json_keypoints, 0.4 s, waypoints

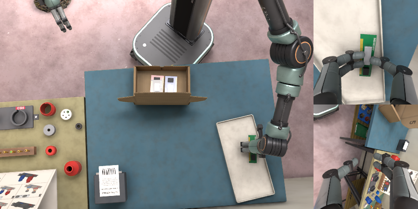R 471 -195 1033, 26 55 -79, 33 72 61, 36, tips 0 -27 146, 12 26 146, -12 25 146. L 333 671 872, 1 1 -100, -65 76 0, 10, tips 0 17 130, 12 -10 131, -12 -10 131. Base. Camera 604 388 2161, -11 -10 -99, -66 75 0
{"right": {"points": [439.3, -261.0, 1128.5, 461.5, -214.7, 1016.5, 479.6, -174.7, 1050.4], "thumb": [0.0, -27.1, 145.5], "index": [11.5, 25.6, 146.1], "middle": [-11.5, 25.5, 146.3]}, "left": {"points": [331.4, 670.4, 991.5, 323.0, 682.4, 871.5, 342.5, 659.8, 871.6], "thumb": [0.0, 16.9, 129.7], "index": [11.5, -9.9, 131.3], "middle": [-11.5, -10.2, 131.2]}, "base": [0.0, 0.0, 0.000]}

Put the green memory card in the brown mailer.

{"right": {"points": [439.9, -260.1, 1128.6, 462.0, -214.1, 1016.4, 480.3, -173.7, 1050.5], "thumb": [0.0, -27.8, 145.4], "index": [11.5, 25.4, 146.0], "middle": [-11.5, 26.3, 146.4]}, "left": {"points": [331.2, 668.6, 989.9, 326.3, 675.7, 869.8, 339.3, 660.5, 870.0], "thumb": [0.0, 13.5, 128.1], "index": [11.5, -7.8, 129.3], "middle": [-11.5, -8.4, 129.5]}, "base": [0.1, 0.0, 0.000]}
